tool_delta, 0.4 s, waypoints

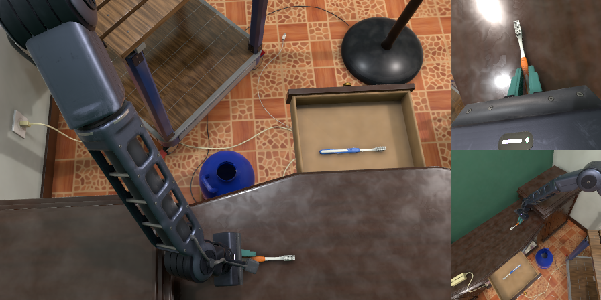R 48 966 39, 56 83 2, 4 0 -100, 13. Camera 1636, -1 95 31, 100 1 0

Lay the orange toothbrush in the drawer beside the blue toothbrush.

R548455477489501516487
